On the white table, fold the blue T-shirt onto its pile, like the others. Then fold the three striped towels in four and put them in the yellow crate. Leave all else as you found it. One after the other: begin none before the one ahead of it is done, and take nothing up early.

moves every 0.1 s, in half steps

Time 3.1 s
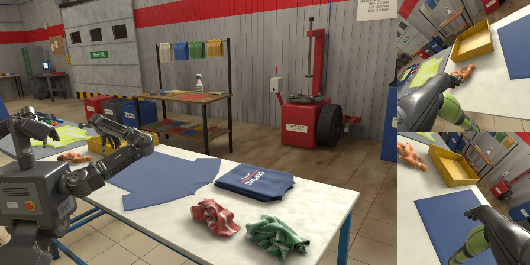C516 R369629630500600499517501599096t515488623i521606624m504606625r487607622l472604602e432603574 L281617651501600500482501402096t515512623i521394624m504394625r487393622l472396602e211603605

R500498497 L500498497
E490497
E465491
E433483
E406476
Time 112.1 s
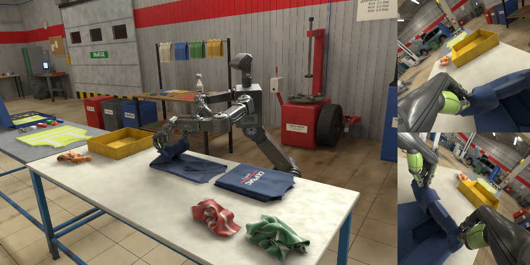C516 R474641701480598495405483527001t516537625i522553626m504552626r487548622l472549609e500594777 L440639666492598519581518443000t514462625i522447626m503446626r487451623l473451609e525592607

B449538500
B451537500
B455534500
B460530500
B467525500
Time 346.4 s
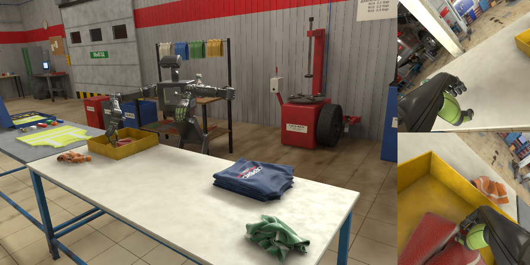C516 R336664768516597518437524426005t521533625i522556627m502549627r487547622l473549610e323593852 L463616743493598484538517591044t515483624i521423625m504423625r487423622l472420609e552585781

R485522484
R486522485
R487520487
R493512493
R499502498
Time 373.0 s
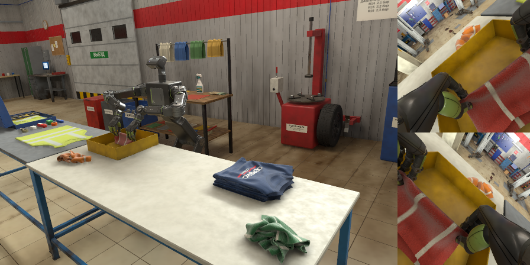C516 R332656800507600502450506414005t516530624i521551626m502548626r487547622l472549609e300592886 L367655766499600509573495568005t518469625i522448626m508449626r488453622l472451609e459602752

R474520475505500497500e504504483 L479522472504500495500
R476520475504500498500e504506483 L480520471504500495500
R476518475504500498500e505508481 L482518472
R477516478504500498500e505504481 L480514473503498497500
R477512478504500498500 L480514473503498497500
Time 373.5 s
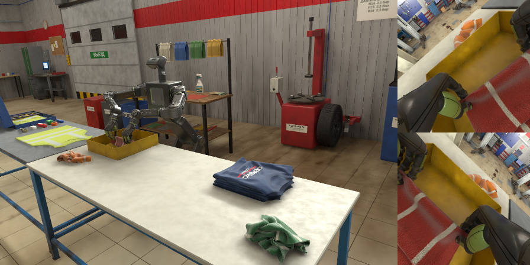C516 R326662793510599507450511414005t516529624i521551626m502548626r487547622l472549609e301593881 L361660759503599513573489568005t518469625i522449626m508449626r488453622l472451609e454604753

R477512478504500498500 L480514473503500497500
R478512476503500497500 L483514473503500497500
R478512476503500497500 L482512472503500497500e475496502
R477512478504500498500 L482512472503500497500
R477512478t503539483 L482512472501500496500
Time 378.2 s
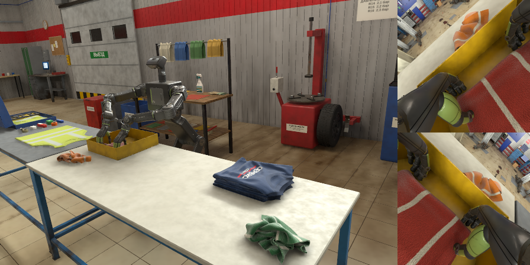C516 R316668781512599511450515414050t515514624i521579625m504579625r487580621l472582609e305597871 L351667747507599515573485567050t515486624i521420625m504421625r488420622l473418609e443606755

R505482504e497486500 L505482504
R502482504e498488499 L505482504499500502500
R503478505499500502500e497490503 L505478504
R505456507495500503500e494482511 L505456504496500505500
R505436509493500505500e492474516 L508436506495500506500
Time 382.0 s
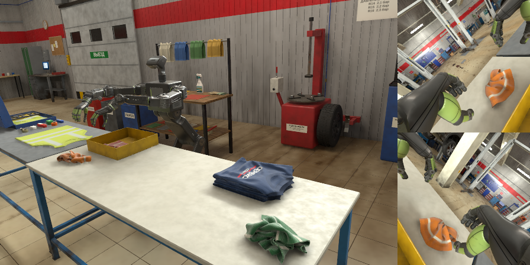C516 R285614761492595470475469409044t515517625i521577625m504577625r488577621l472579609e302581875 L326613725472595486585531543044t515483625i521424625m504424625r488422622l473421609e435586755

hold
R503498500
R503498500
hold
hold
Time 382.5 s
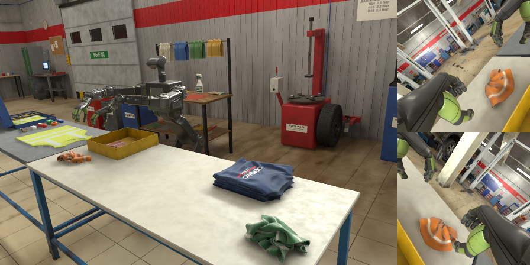C516 R284615761492595470475469409044t515517625i521577625m504577625r488577621l472579609e303581874 L326613725472595486585531543044t515483625i521424625m504424625r488422622l473421609e435587755

B502496501
B509486505
B518473510
B525463513
R486506504 B527460514
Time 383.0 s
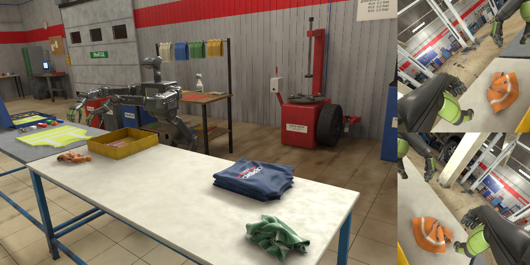C516 R273615758492595470478469408044t515517625i521577625m504577625r488577621l472579609e291581872 L316613723472595485583531545044t515483625i521424625m504424625r488422622l473421609e425587757

B524465512
B516476509
B507490504
hold
hold
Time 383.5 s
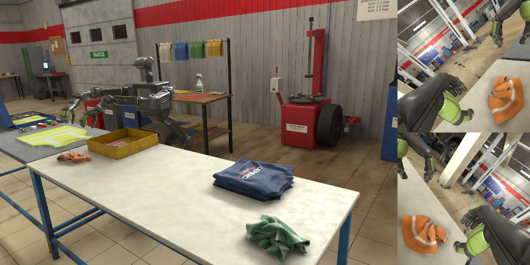C516 R266614756493595469480468407044t515517625i521577625m504577625r488577621l472579609e277580870 L310613722473595485582532547044t515483625i521424625m504424625r488422622l473421609e417586757

hold
R489506503501500499500
hold
hold
R506496503
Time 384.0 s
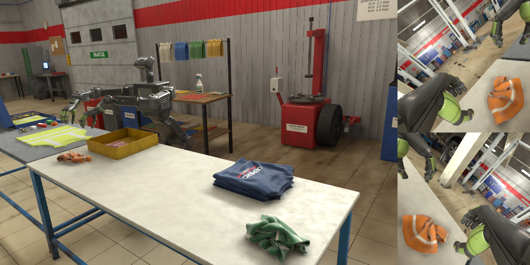C516 R265615756494595470479469407044t515517625i521577625m504577625r488577621l472579609e278581870 L308614722473595485583531547044t515483625i521424625m504424625r488422622l473421609e416587758

hold
hold
hold
R501508501e503510494 L500508503e494512503
R501522501e503526494 L500522503e496524502
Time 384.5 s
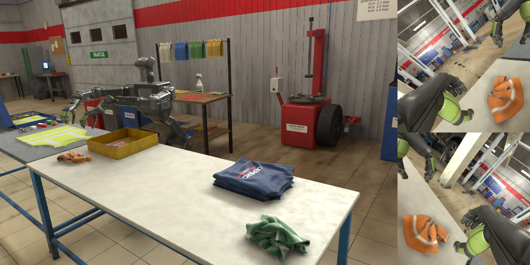C516 R265616756493595470480469407044t515517625i521577625m504577625r488577621l472579609e278581870 L309615722473595485582531547044t515483625i521424625m504424625r488422622l473421609e416587758

R501538501e501542496 L501536501e494540500
R503546503e501546496 L503546500e496546502
R503546503e501546496 L503548503e497546500
R501544501e501548496 L503544503e497546500
R501540501e501544496 L501540501e494542500
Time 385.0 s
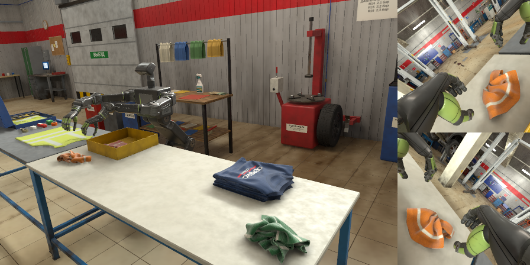C516 R265629756493595470480469407044t515517625i521577625m504577625r488577621l472579609e278593870 L309628722473595485582531547044t515483625i521424625m504424625r488422622l473421609e416599758

R503538500e501542496 L501538501e494544500
R504536501e501540496 L501536501e496542502
R503528503e501534496 L501528501e496532502
R501526501e501532496 L501526501e497530500
R501522501e503532494 L503524503e494530500
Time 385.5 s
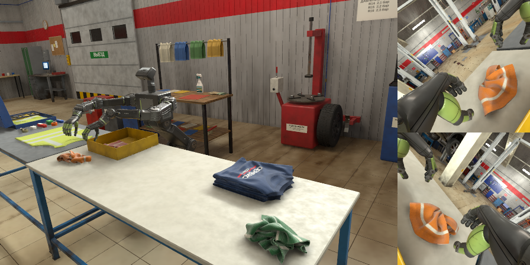C516 R265639756493595470480469407044t515517625i521577625m504577625r488577621l472579609e278603870 L309637722473595485582531547044t515483625i521424625m504424625r488422622l473421609e416609758

R501512501e501524496 L503512503e496522499
hold
L501496501
hold
hold
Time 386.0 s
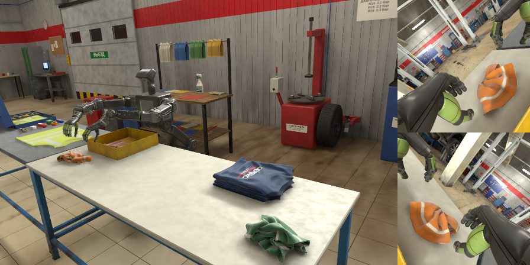C516 R265640756493595470480469407044t515517625i521577625m504577625r488577621l472579609e278606870 L309638722473595485582531547044t515483625i521424625m504424625r488422622l473421609e416612758

R506512497499488504500 L491514498501504499500
R510526493498478509500 L483528495500510497500
R509532490498474511500 L477534492500512497500
R509532490498472511500 L477532492501512499500
R511530491498472511500 L479530494503512497500
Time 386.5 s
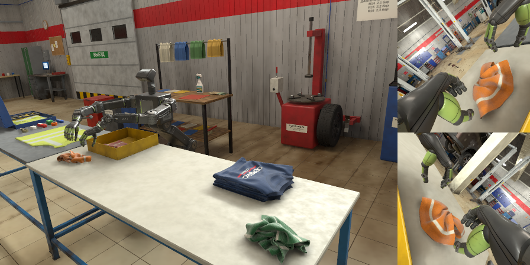C516 R267648753492594467502467406044t515517625i521577625m504577625r488577621l472579609e278612868 L303646720474596489587529540044t515483625i521424625m504424625r488422622l473421609e410615760

R511530491498472511500 L481530494501510496500
R511530491498472511500 L479530494500510497500
R508532491498474511500 L480532492500510497500
R507532493 L489532498
R503532497 L499532501500502500500
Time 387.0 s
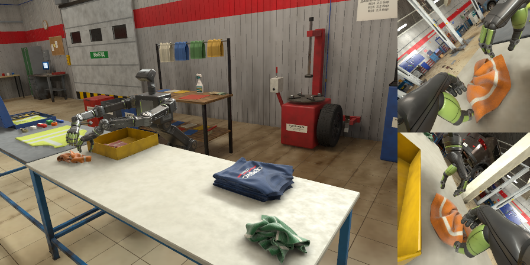C516 R269657751492593463523466409044t515517625i521577625m504577625r488577621l472579609e281620864 L298656719476597491591525533044t515483625i521424625m504424625r488422622l473421609e399618765

R503530500499498501500 L504530501
R501530501 L503530503
R500532500 L503532503
R499528499 L503530503
R503518500 L503518503
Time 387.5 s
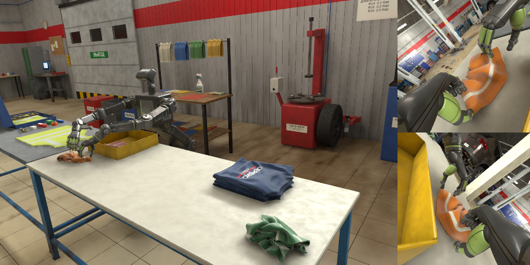C516 R268666750492593463524466409044t515517625i521577625m504577625r488577621l472579609e283625863 L298665719476597492591526533044t515483625i521424625m504424625r488422622l473421609e399623767

hold
R503496503
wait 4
R501496501
hold
hold
hold
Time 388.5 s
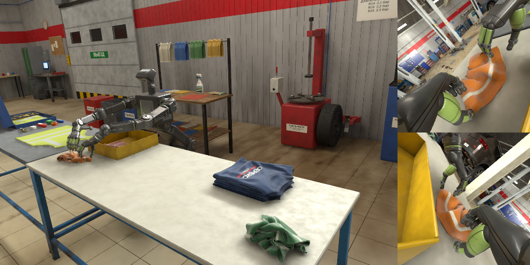C516 R268666750492593463524466409044t515517625i521577625m504577625r488577621l472579609e283626863 L298665719476597491591526533044t515483625i521424625m504424625r488422622l473421609e399624767

R501504501 L503504503
R500512500 L503512503
R499518499e507506490 L503518503
R499518499 L504518501
R496516502 L504518501
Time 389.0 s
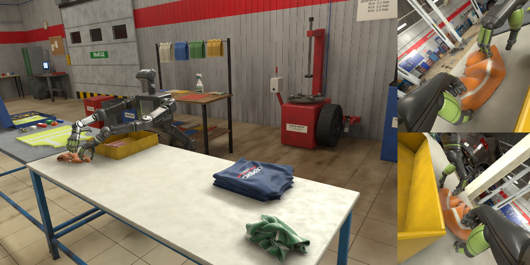C516 R267670750492593463524466409044t515517625i521577625m504577625r488577621l472579609e284627862 L299669719476597491591526533044t515483625i521424625m504424625r488422622l473421609e398626767

R499514501 L503514503
L502508504
R503500500 Lt500501500
hold
hold
R501502501
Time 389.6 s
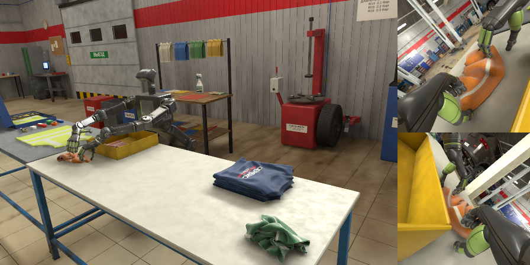C516 R267672750492592463524466409044t515518625i521577625m504577625r488577621l472579609e284628861 L299670719476597491591526533044t515482624i521424625m504423625r488422622l473421609e398626768

R501504501 Lt500502500
Rt500499499
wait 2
Lt501503501
Rt500503501i500495500m500495500r500495500l500495500 Lt501497501i500505500m500504500r500506500l500506500
R503502500t500504501 L501506501t500496500
R503502497i500495500m500495500r500495500l501495500 L497506500t500495500i500505500m500504500r500506499l500506500
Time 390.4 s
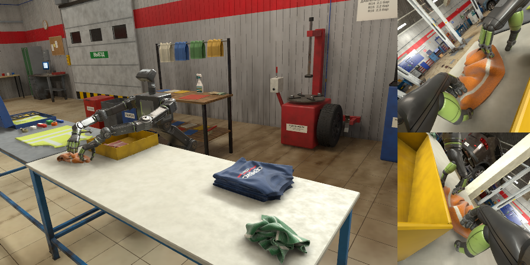C516 R267672750492593463524466409037t515521624i521572625m504572625r488573621l472575609e285629861 L299670719476597491591525533037t515480624i521428625m504427625r488428622l472426609e397626768

R503502494t500504500i500495500m500495500r500495500l501495500 Lt500496500i500505500m500504500r500506499l500506500
R503500494t500504500i500496500m500496500r500495500l500495500 L497504500t500497500i500505500m500504500r500505500
R504500496t500504500i500495500m500495500r500495500l500496500 L496502499t500497500i500505500m500504500r500504500l500505500
R504498496t500504500i500495500m500495500r500495500l500495500 L496502499t500497500i500505500m500504500r500505500l500505500
R503498497t500504500i500495500m500495500r500495500l500495500 L497502500t500497500i500505500m500504500r500505500
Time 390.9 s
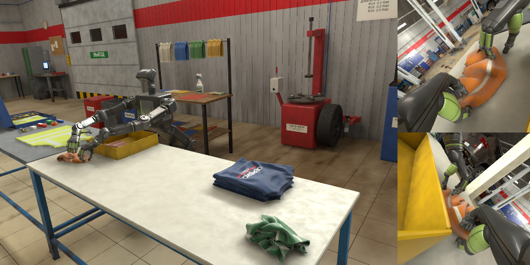C516 R268673748492593463524466409023t515527624i521565625m504565625r488565622l473567609e286629859 L297671718476597492591525533025t515474624i521436626m504433625r488435621l472435609e394626770

R503498497t500504500i500495500m500495500r500495500l500495500 L499500501t500497500i500506500m500504500r500505500l500504500
R504496496t500504500i500495500m500495500r500495500l500495500 L499500501t500497500i500506500m500504500r500505500l500504500
R504496496t500504500i500495500m500495500r500495500l500494500 L497500500t500497500i500506499m500504500r500505500l500504500
R503496497t500504500i500495500m500495500r500495500l500494500 L497498500t500497500i500506499m500504500r500505500l500504500
R503496497t500505500i500495500m500495500r500495500l500494500 L499498501t500496500i500505500m500504500r500505500l500504500
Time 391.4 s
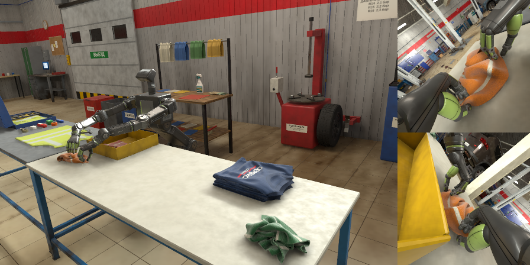C516 R268673747492593463524466409009t515533624i521557626m504557625r488557622l472558609e287629858 L295671718476597492591525533013t515470624i521445625m504439625r488443622l472441609e390625772

R504496496t500505500i500495500m500495500r500495500l500494500 L499498501t500499500m500504500r500505500l500504500
R506496497t500505500i500495500m500495500r500495500l500494500 L497496500499500501500t500501500i500505500m500504500r500505500l500505500
R506496497t500505500i500494500m500495500r500495500l500494500 L497496500i500506499m500504500r500505500l500505500
R503498497t500505500i500494499m500495500r500495500 Li500506499m500504500r500505500l501505500e463480531
Rt500506500i500494499m500495500r500495500 Li500505499m500504500r500504500l501505500
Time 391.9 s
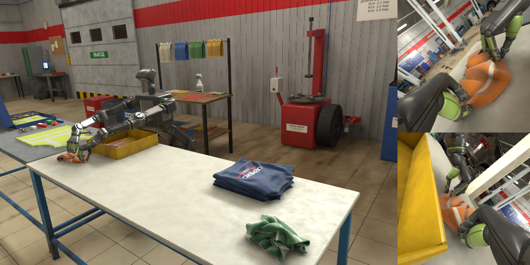C516 R268673745492593463524466409000t515537625i521550626m504550626r487549622l472550610e288629856 L294671717475597492591526533010t515472624i522450625m504445625r488451622l472448609e383621778

Rt500508499 Lm500505500
Rt500509499 Lm500505500
Rt501511497i499498499m500496497 Lm500506500
Rt502524490i498490496m500491495 Lm500507499
Rt504535482i497483492m501488493 Lt501488498i499504499m500503498
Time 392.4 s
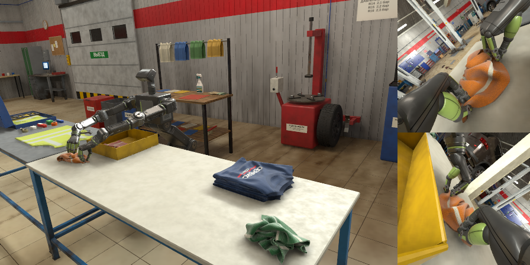C516 R268673745492593463524466409000t514545624i521551626m503546625r487547622l472549610e288629856 L294671717475597491591526532008t515473625i522452625m504449627r488453622l473451609e382621779

Rt506536480i498479490m501490495 Lt502474492i498511495m501506496
Rt506532481 Lt504462485i497519491m501510494
Rm501491495 Lt504461483i497520490m501512494
Ri497477489
Lt504463482m500513493
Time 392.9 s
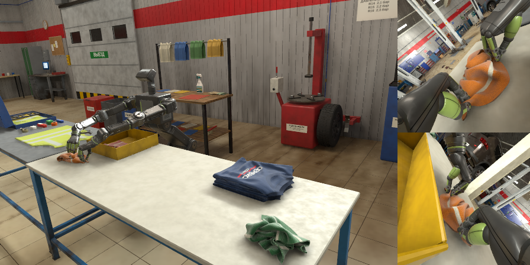C516 R268673745492593463524466409000t514548623i522551626m504545625r487547622l472549610e288629856 L294671717475597491591526533002t515467624i521451625m506449626r488453622l473451609e382620779

Lt504463482
hold
hold
R503484506
R502472513
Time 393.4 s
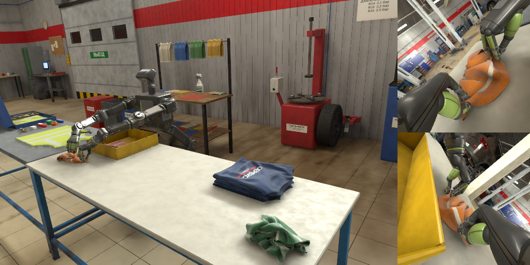C516 R268671746492592463524466409000t514548623i522551626m504545625r487547622l472549610e287628856 L294671717475597491591526533002t515467624i521451625m509449626r488453622l473451609e382620779

R499466516
R501468514
R499468513 L504502504
R500468511
R502480510t501495502i499499500m500505501r500504500l500504500
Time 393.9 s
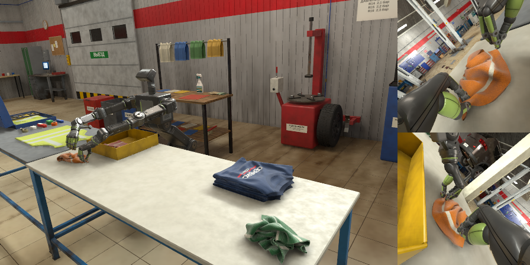C516 R267663749492592463524465409000t514548623i522551626m504546625r487547622l472549610e283624861 L294671717475597491591526533002t515466624i521451625m509449626r488453622l473451609e382621779

Lm496513494
R501498501
Rt501501499i499495498m500502500
Rt500501499
Rt500498500i500497499m500503501
Rt500499499
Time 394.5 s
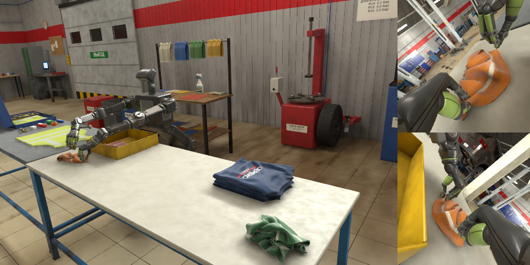C516 R267663749492592463524466409000t515546623i522553626m504548624r487551622l472553610e283624862 L294671717475597491591526533002t515467624i521451625m509449626r488453622l473451609e382621779

Rt500500499i500496499m499502501
Rm499502501
R503498500503504500500t500497500i500499499m499505501r500503500l500502500
R500498497506508503500t500487502i501511502m498514503r499512501l499508501
R500498494509510505500t500476501i502521501m498523502r500523501l499520500
R498498493512512505500t500475501i500519500m500519501r501518500l501517500
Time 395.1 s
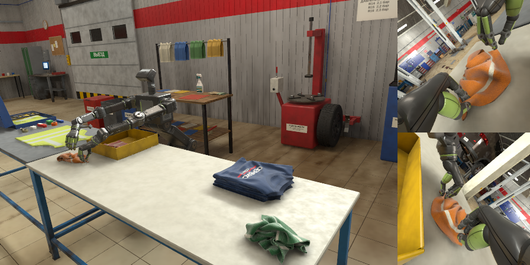C516 R267663749489594467520470407015t515533624i523563628m502562627r487563623l471563610e283622860 L294671717475597491591526533002t515467624i521451625m509449626r488453622l473451609e382620779

R500498494510512504500t500484500i498517499m502513499r501509499l501511499e508476480
R498498496510512504500i498507499m501507499r500505499l501508499
R496500496510512504500i499502499m501504499r500504499
R497498494509512505500m501501500r500503500
R498500496509512505500
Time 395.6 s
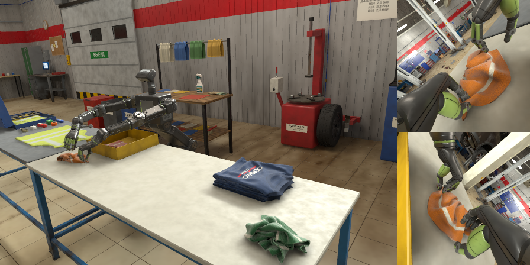C516 R265663747482596478510480403045t514517624i522576626m503576626r488576621l472578609e286616856 L294671717475597491591526533002t515467624i521451625m509449627r488453622l473451609e382621779

R498498496510512504500t501501501
R497498494512512505500t501501500
R498498493512512505500
R498498493509512505500
R498498496509512505500
